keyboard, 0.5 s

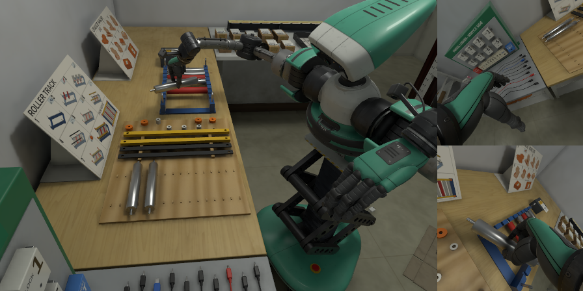R -153 560 1115, 0 100 0, -54 0 84, 14, tips 15 27 124, 15 68 125, 6 45 63, -10 42 56, -22 42 51. L 274 408 371, 0 100 0, 96 0 28, 96, tips 15 12 123, 21 -106 124, 4 -106 125, -13 -107 122, -28 -104 102. Base. Camera 710, 3 62 78, 100 -4 0

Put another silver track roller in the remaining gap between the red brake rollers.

R> d13 f3 w116 e16 x14 ring 0 1 0
